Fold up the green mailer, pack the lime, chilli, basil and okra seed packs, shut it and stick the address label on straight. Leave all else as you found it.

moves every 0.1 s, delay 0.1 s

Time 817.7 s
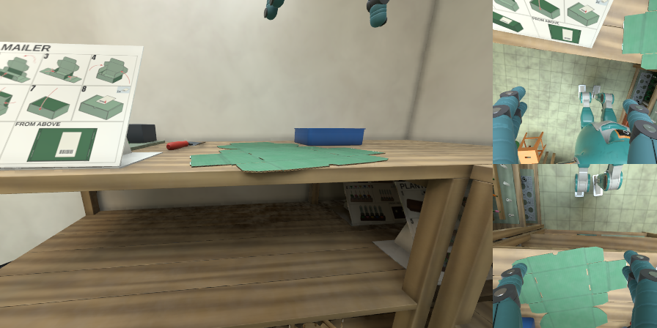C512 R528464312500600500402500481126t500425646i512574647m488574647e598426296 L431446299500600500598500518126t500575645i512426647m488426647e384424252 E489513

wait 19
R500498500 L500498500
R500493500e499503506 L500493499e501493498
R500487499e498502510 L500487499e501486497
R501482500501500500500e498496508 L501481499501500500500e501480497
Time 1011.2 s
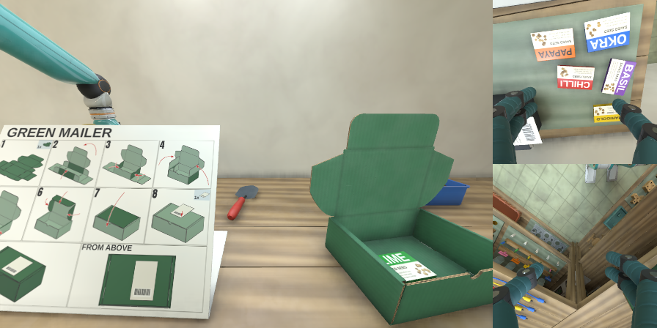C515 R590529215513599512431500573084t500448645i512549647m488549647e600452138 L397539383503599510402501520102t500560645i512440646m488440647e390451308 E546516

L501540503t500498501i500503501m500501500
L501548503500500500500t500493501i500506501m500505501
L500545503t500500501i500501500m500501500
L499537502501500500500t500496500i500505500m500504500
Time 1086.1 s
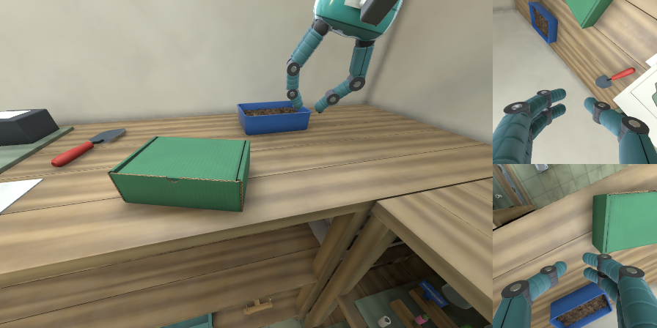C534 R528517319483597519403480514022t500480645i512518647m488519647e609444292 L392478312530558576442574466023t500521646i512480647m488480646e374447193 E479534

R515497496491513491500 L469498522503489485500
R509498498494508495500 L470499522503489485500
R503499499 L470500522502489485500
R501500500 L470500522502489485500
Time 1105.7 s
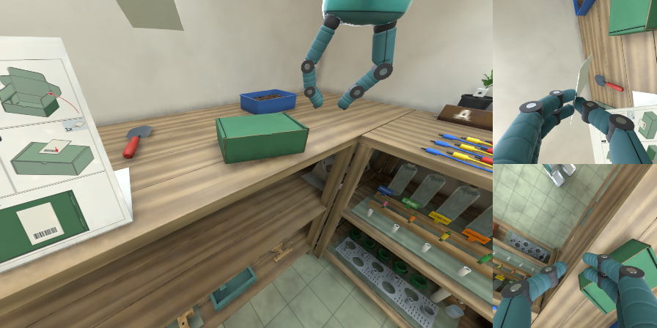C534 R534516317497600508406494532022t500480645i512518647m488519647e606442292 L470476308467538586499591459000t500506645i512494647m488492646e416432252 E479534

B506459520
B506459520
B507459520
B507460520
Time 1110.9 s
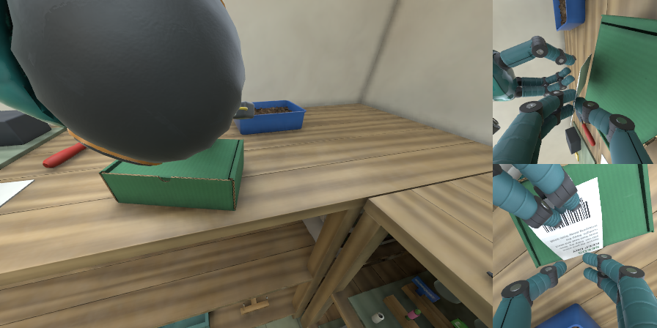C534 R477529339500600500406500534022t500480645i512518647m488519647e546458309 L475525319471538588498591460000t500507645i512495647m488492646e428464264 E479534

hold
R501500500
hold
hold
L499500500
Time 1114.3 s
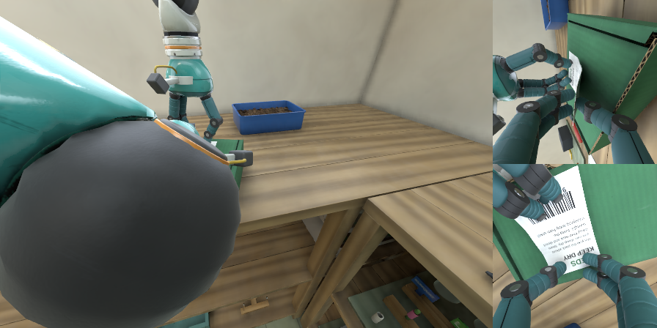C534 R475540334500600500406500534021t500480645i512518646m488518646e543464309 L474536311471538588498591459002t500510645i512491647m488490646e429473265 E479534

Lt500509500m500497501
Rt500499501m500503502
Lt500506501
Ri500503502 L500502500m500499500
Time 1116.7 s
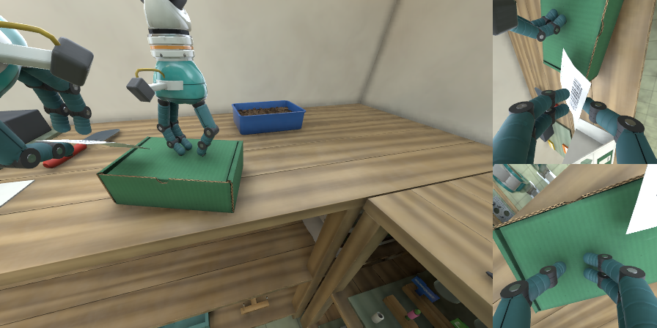C534 R475540322500600500406500534023t500480645i512519647m488519646e545462309 L445522297474578557502559419014t500516646i512485647m488485647e395448241 E479534

R497495470e499489498
R498512477
R500523491
R500518499 Lt500501500
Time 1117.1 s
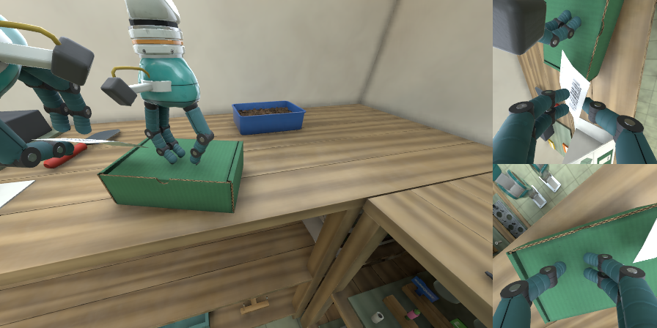C534 R474541313500600500406500534023t500480645i512520647m488519646e545459309 L445522297474578557502559420013t500515646i512485647m488485647e395448242 E479534

R501508500i500501500
R502494502m500502501
R502479506t500501501
R501467514
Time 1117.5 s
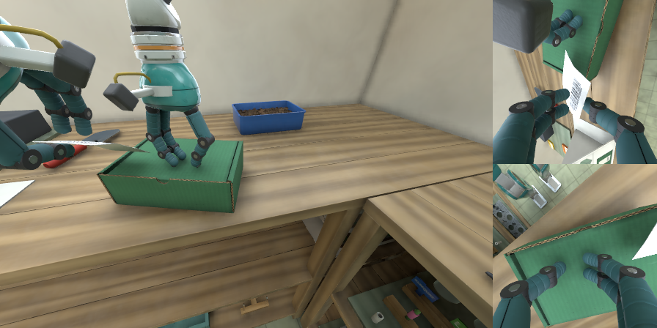C534 R474540314500600500406500534022t500480645i512519646m488519646e545460309 L445522297474578557502559419014t500516646i512485647m488485647e395448241 E479534

R502465520 Lt500500499
R502469525
R501474526e499487498
R501485516
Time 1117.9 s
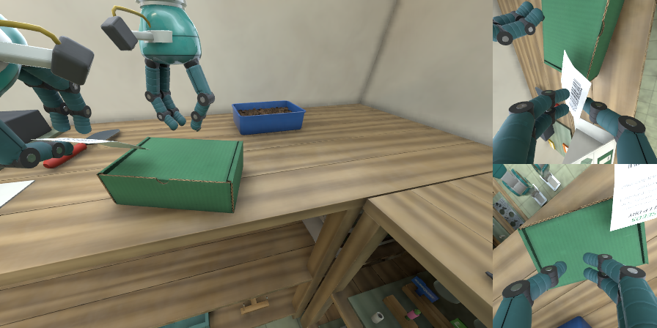C534 R475525323500600500406500534022t500480646i512519647m488519646e547454308 L445521297474578557502559420014t500516645i512485647m488485647e395448241 E479534

hold
Lt500500501
hold
R500501501
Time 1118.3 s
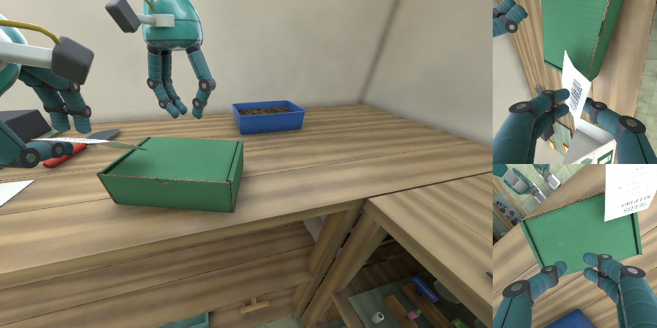C534 R475522325500600500406500534022t500480646i512519647m488519646e546452308 L445521297474578557502559420014t500516645i512485647m488485647e395448242 E479534

hold
Lt500499500
hold
R501501506500503500500
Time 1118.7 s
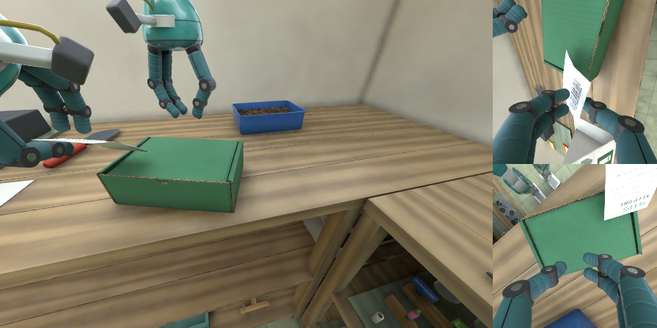C534 R475523325500600500406500534022t500480646i512519647m488519646e546452308 L445521297474578557502559420014t500516646i512485647m488485647e395448241 E479534

R501501517500508500500
R501504524500511500500 L507500504
R501508525500512500500 L518500509
R501514521500512500500 L526500513
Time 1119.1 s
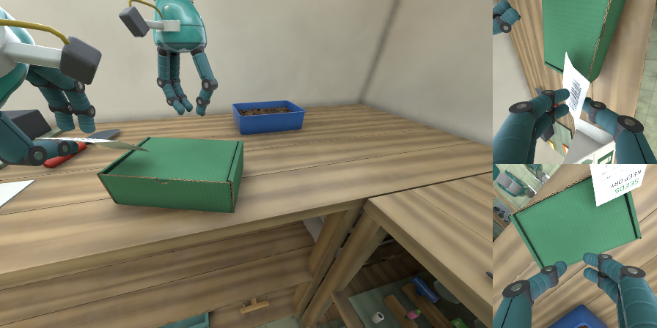C534 R475524333500600500411500545022t500480646i512519647m488519646e545453308 L447521298474578557502559420013t500516646i512485647m488485647e396448242 E479534

R501519517500512500500 L529500514t500501500
R501517510500509500500 L529500515e527501522
R500508504501504500500 L529501516e528501520
R500501501501501500500 L528502517e527504518
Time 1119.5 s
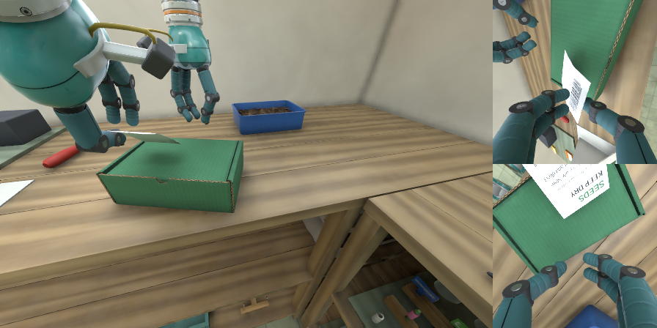C534 R476530339500600499418501557022t500480646i512519647m488519646e542459308 L458521303474578557502559419014t500516646i512485647m488485647e406449252 E479534

L528503518e527506517
L525505518e524507515
L522504517e522506512
L515506510501500499500
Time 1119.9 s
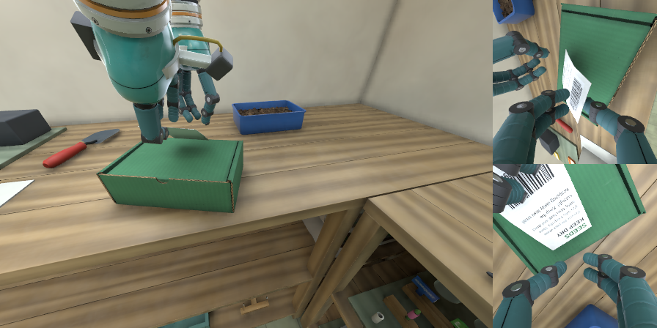C534 R476530339500600500418500558022t500480646i512519647m488519646e542459308 L471523312473578557502559419014t500517646i512485647m488485647e418451259 E479534

L506511501503500499500
L500516494504500500500
L499517491505501500500t500499500
L499517492505500499500
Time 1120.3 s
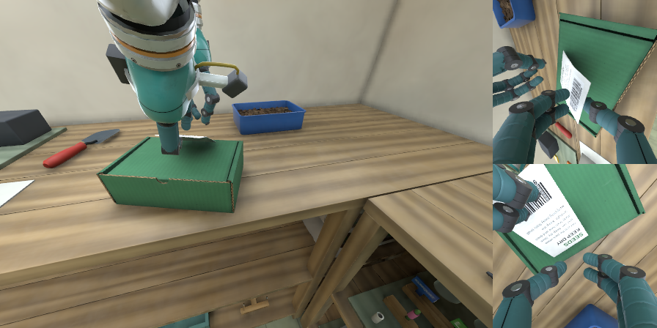C534 R476530339500600500418500558022t500480646i512519647m488519646e542459308 L474527313474576559503562421014t500517646i512485647m488485647e421455261 E479534

L499516493504500499500
L500513494503500500500
L500510496502500500500
L500507498
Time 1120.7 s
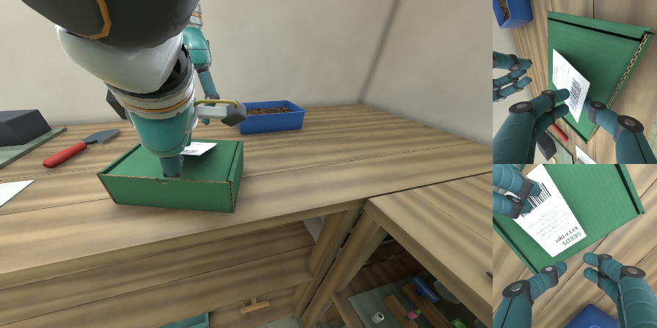C534 R476530339500600500418500558022t500480646i512519647m488519646e542459308 L474534309474572564503567426013t500516646i512485647m488485647e421461262 E479534

hold
hold
R500502498 L499500500501500500500t500501500
R499509490 L499501502e501497500
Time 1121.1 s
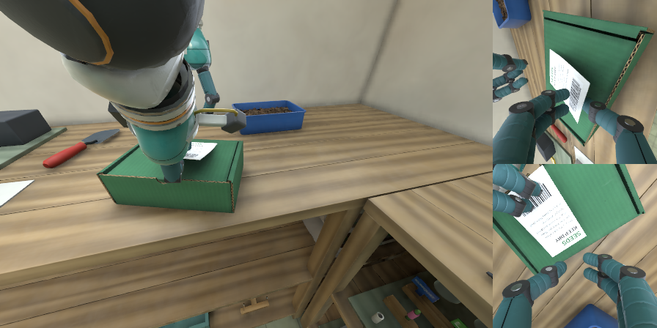C534 R476530339500600500418500558022t500480646i512519647m488519646e542459308 L473535309475572564503567426013t500516646i512485647m488485647e421462262 E479534

R499517481 L498503503
R499520480
R499521484
R499517490
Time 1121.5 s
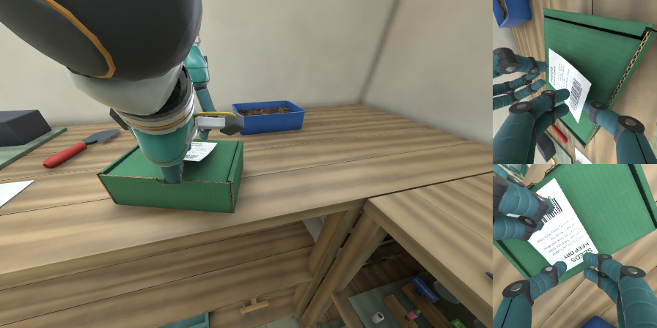C534 R475536333500600500418500558022t500480646i512519647m488519646e544461308 L473536310475572565503568426014t500516646i512485647m488485647e421462262 E479534

R500514495e499503500
R500510498
R500511499t500499500
R500512499
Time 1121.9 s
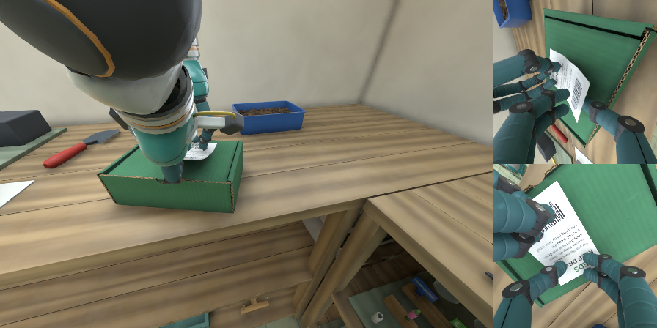C534 R475541330500600501418499558022t500480646i512519646m488519646e543462308 L473536310474572565503568426014t500517646i512485647m488485647e421462262 E479534

hold
hold
Rm500502501
Rt500504499i500498500m500499500
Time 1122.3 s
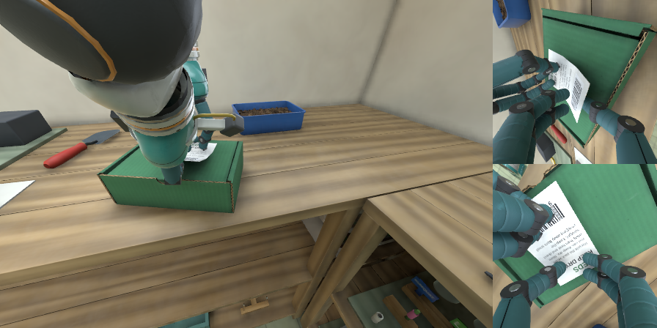C534 R475541330500600501418500558022t500480645i512518646m488518645e543462308 L473537310475572565503567426014t500517646i512485647m488485647e421462262 E479534

Rt500507498i500495499m500496500
Rt500510497i500493498m500494499
Rt500511497i500493498m500494499
Rt500507498 L500498502
